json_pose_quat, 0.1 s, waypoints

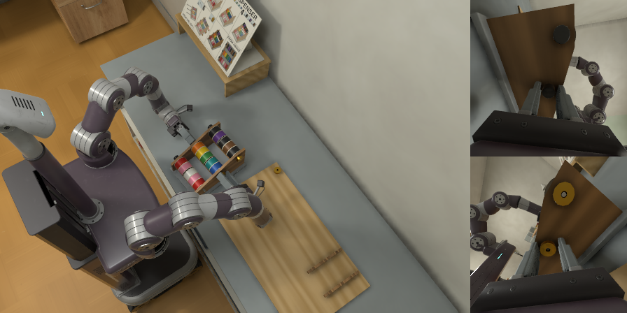R 421 -83 88, -12 99 -4, 69 5 -73, 39. L 396 113 87, 11 -99 0, -32 -3 95, 32. Base. Camera 86 -603 1548, 26 35 -90, 83 -55 2
{"right": {"position": [0.421, -0.083, 0.088], "rotation": [0.658, -0.652, -0.305, -0.218], "gripper": 0.039}, "left": {"position": [0.396, 0.113, 0.087], "rotation": [0.691, 0.702, -0.076, 0.153], "gripper": 0.032}, "base": [0.000, 0.000, 0.000]}

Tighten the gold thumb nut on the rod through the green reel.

{"right": {"position": [0.420, -0.084, 0.088], "rotation": [0.557, -0.524, -0.493, -0.415]}, "left": {"position": [0.395, 0.113, 0.087], "rotation": [0.703, 0.693, 0.144, -0.067], "gripper": 0.031}, "base": [0.001, -0.001, 0.000]}
